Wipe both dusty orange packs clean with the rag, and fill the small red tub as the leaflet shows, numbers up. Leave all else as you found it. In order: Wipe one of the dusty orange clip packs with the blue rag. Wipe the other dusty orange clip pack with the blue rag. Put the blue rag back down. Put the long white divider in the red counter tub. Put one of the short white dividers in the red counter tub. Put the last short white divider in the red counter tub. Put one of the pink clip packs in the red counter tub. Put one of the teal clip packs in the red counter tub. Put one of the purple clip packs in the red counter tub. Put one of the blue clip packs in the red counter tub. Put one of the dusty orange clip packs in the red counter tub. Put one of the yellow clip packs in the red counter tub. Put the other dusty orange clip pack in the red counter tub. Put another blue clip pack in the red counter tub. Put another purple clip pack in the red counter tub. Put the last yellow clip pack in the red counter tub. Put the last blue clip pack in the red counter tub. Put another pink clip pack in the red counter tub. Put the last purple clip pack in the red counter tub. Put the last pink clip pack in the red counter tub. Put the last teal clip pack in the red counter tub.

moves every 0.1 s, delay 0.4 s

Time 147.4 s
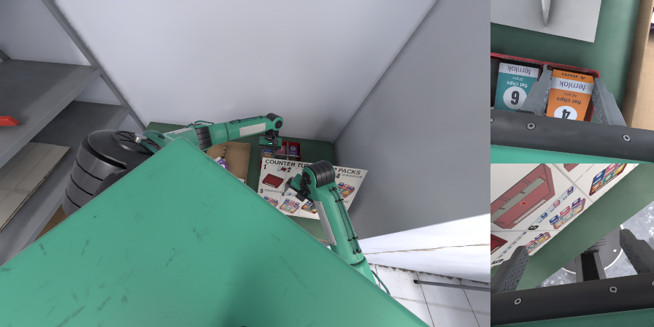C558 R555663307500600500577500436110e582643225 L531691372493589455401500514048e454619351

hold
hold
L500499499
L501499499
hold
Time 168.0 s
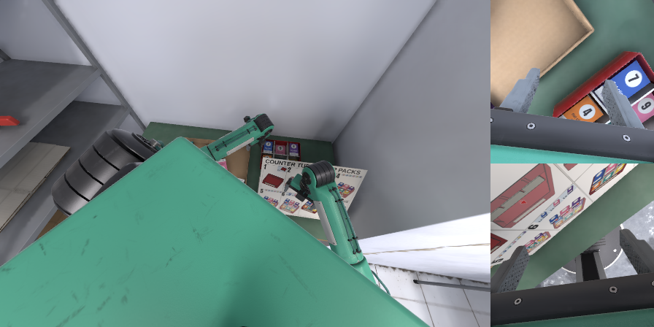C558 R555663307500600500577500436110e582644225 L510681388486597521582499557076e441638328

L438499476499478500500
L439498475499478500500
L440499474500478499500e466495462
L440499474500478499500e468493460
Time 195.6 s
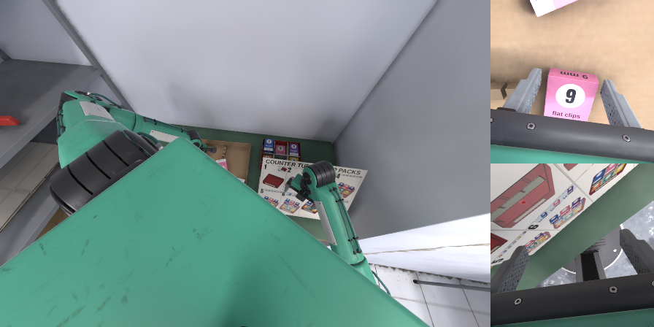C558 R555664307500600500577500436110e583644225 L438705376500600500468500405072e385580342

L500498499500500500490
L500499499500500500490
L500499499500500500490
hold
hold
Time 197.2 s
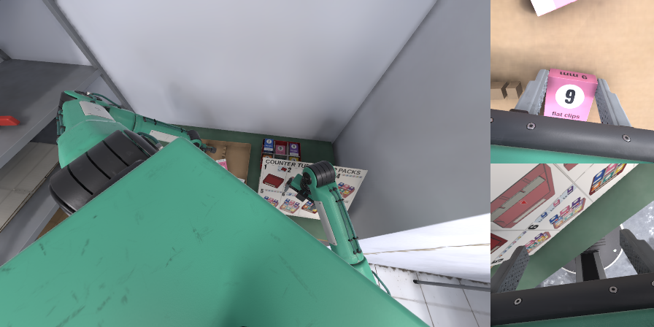C558 R555664307500600500577500436110e583644225 L438705376500600500468500405056e385580342

L507451500500497500500
L524456505500490499500
L543470510500482499500
L555485514499477498500
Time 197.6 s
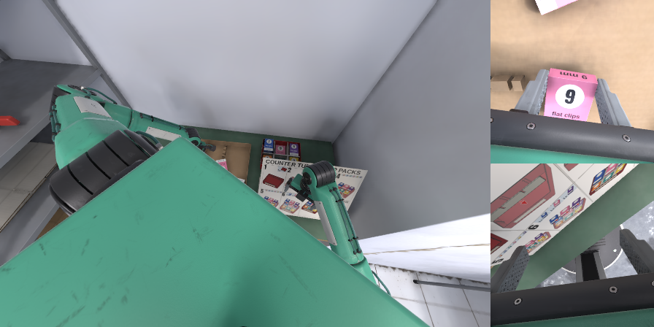C558 R555664307500600500577500436110e583643225 L438699376500600500468500405056e384576342

L559494515500475498500e522543509
L560498515501474498500
L560497516501474498500
L560497515501475498500
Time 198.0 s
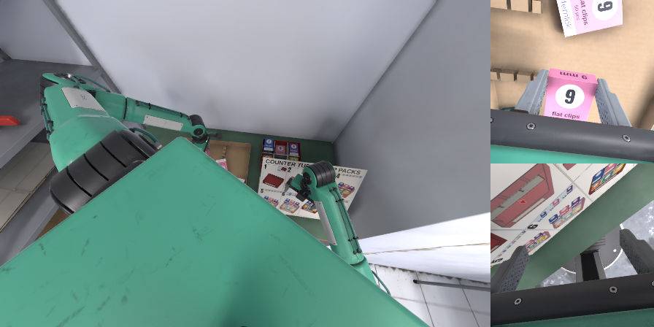C558 R555664308500600500577500436110e583644225 L450683379501600500486500401056e383569344

L560497515501474498500
L560497515501474498500
L560497515502474498500
L560497515502474498500
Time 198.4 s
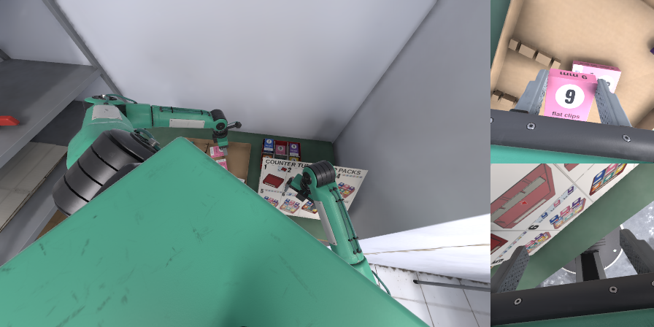C558 R555663307500600500577500436110e583643225 L475682386504600501524500403056e394587347

L559497515502474498500
L560497516502475498500
L560497516502475499500
L560497515502474499500
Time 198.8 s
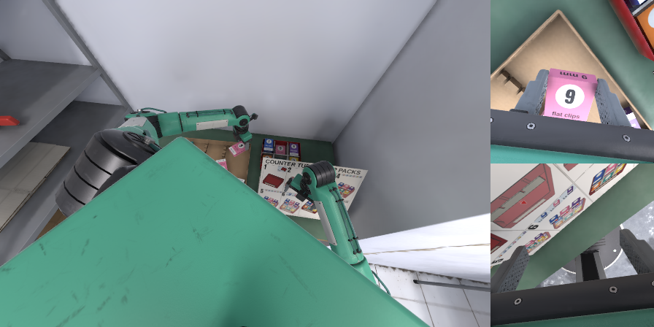C558 R555663307500600500577500436110e582643225 L501681393506600504558500419056e412604351

L559497515503474499500e565507503
L557497515503475499500
L553497514503477499500
L541498510502482499500
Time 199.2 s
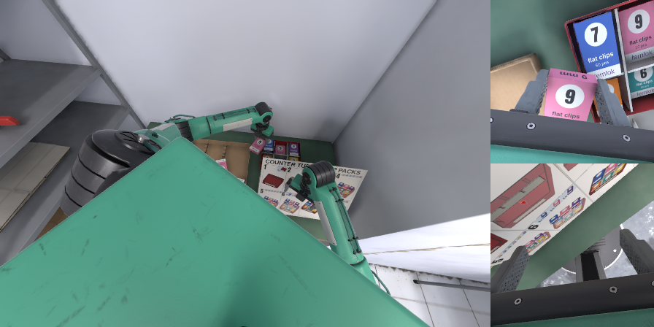C558 R555663307500600500577500436110e582643225 L523681399506600507581500442056e437614353

L528498506502488499500
L513498503501494500500
hold
hold
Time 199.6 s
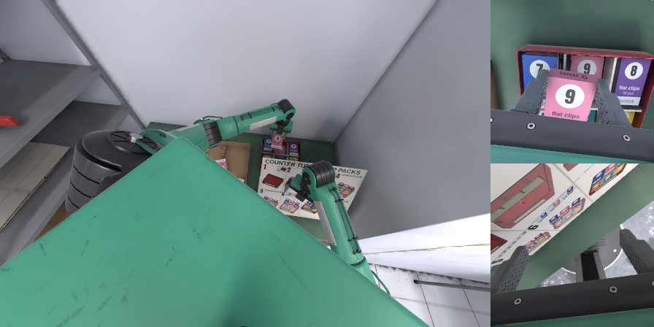C558 R555663307500600500577500436110e582643225 L547680405503599512597500474056e463616353

hold
hold
hold
L500507499502500499500
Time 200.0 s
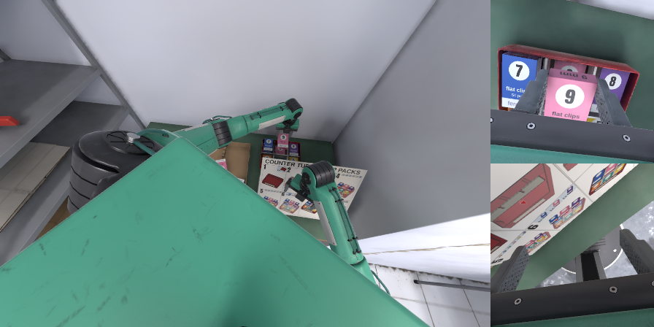C558 R554663307500600500577500436110e582644225 L555679407501599514599501486056e473615352

L500516498505500499500
L500525496507500499500
L500527496507501499500
L500522496505501499500
L500514496503500499510
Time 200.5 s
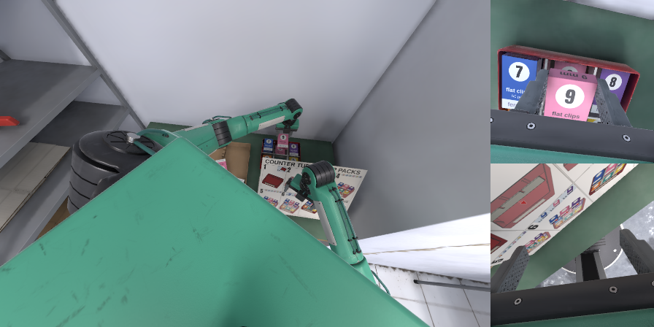C558 R555663307500600500577500436110e582644225 L555681408502599515599500485056e472616352

L500506497501500500509
L499501498
hold
hold
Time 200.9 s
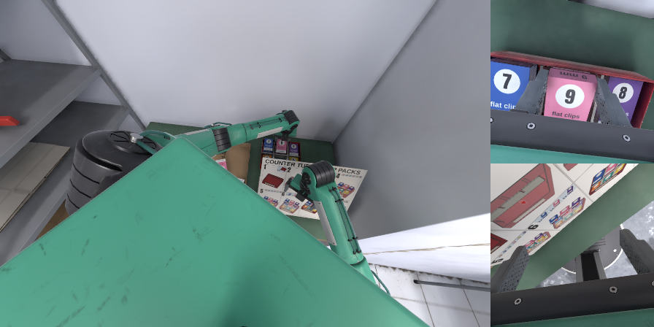C558 R555663307500600500577500436110e582644225 L555691407503597523599500485056e472620348

hold
L500489499
L498477498500500500519
L486468494499500500500e478494509
L471466488498500500500e462495510
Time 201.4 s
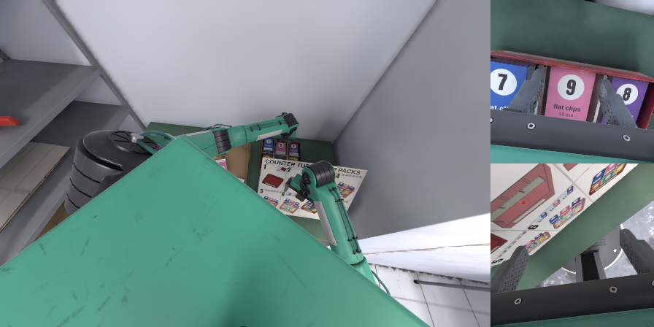C558 R555663307500600500577500436110e582644225 L554693406503597524599500485065e472621348

L454476483497500500500e449498506
L444490479496500501500e443501500
L439497477496500501500e441499496
L440498475496500501500e441496494
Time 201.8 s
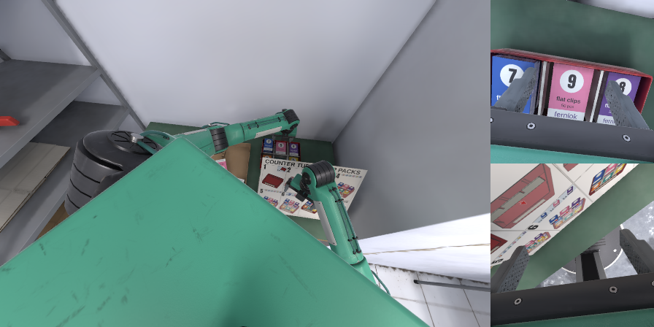C558 R554663307500600500577500436110e581644225 L552686406503597523599500485084e467619350

L443498471495500501500e443492492
L445498465495500501500
L450497459495500501500
L455498452495500501500
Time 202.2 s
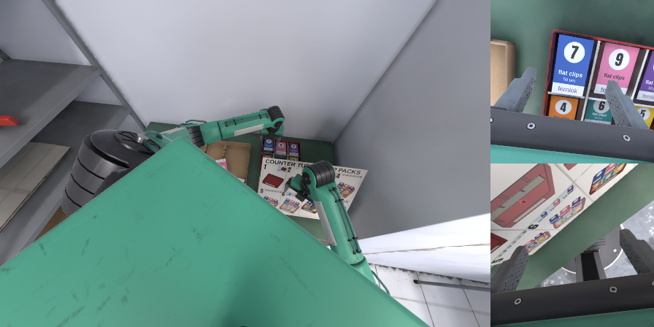C558 R555663307500600500577500436110e582644225 L531680398503598519599500485084e443619351

L463498447495500501500
L469498442495500501500
L475498439495500501500
L479498437495500501500e476490490
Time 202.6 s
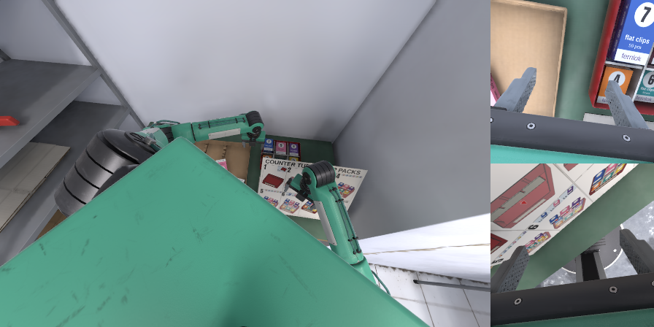C558 R555663307500600500577500436110e582644225 L511679387502599514599500485084e419615346

L481498438495500501500
L483498442496500501500
L486498454496500501500
L490498468
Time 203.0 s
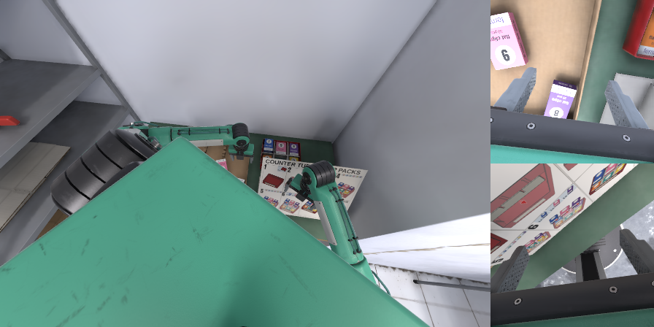C558 R555663307500600500577500436110e582644225 L495679362501600507599500484084e403610340

L495499484
L499500493
hold
hold
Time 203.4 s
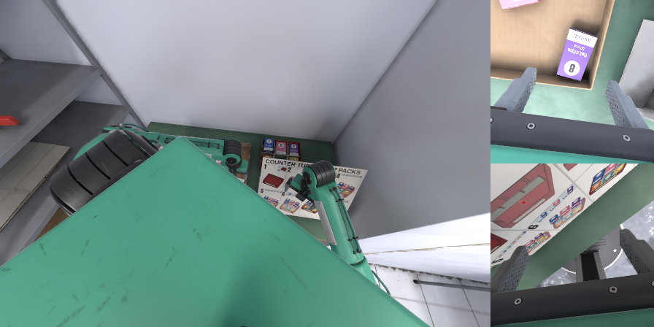C558 R555663308500600500577500436110e583643225 L488678339500600501599500484084e396607337

L503501499500503500492
L505502500500507500500
L506503500500509500500
L505503500500509500500
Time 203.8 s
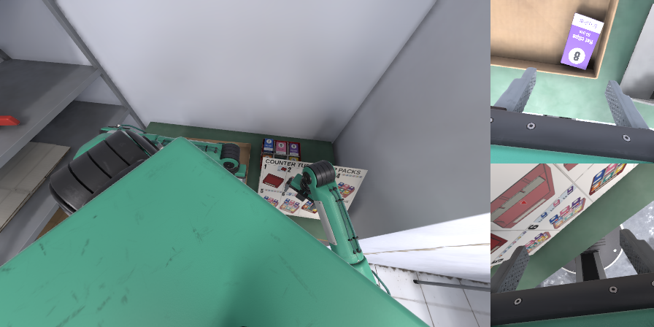C558 R555663308500600500577500436110e582643225 L487678335500600500599500484084e395607336

L504501500
hold
hold
hold
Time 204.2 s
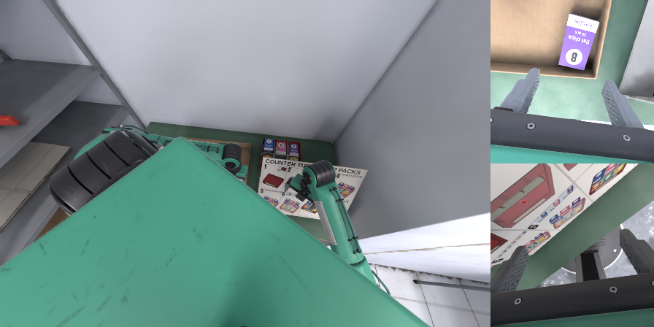C558 R555663308500600500577500436110e582643225 L488679336500600500597500476076e397608336

hold
L500510501500500500460
L501521504500500500460
L503533507500500500460
L503540510500500500465
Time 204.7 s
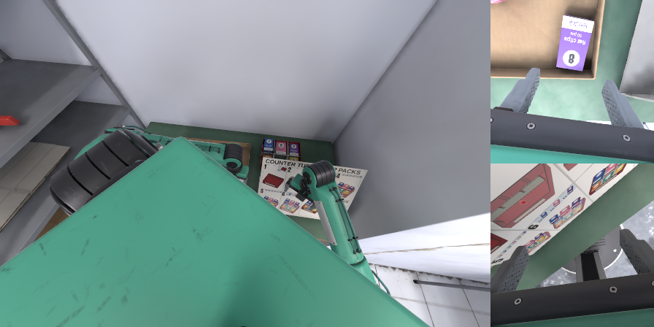C558 R555663308500600500577500436110e582643225 L489680336500600500596500472076e397608336

L502536507
L501527503
L501520501
L500516500
